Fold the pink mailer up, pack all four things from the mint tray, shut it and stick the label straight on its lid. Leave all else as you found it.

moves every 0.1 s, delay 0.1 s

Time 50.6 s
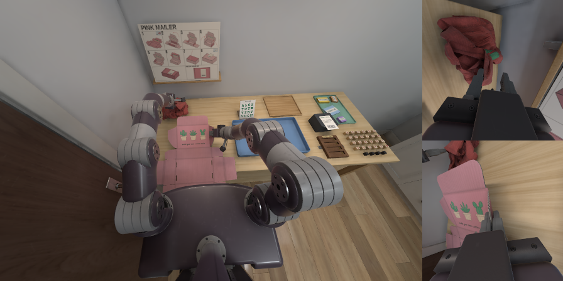C559 R497685370447572545585544531007e536588302 L432675428495575566512435575040e441594332

L501486481490512510500
L502488483491513509505
L503490483492513509500
L503490484492514509505
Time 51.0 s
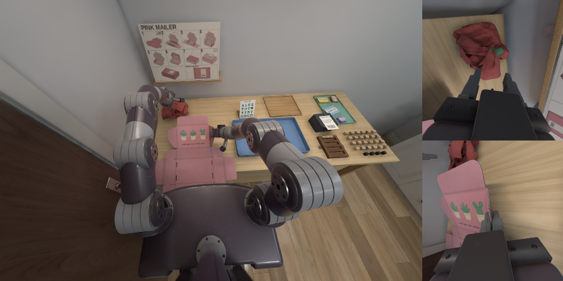C559 R497685370447572545585544531007e536588302 L432671421496582557535448578051e441585330

L503490484492514509500
L503490484493514508504
L503490483493514508500
L502490484492515508505
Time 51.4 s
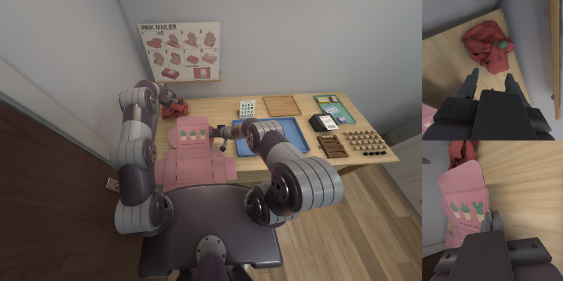C559 R497685370447572545585544531007e536588302 L434667414497587549556461573060e442579327

L502490484492515507500
L503490484492515507505
L503490483492515507500
L503490484493515506505
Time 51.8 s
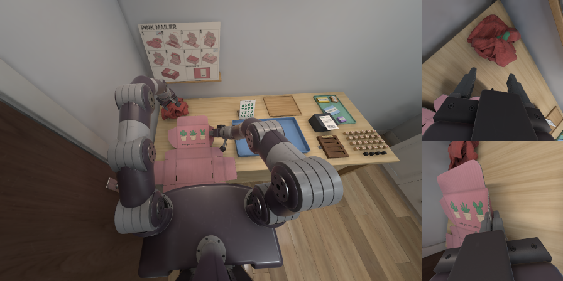C559 R497685370447572545585544531007e536588302 L435663408497592539575476562070e443575325

L503490484493515506500
L502490484493516505504
L502490484492516505500
L502492487494512504500
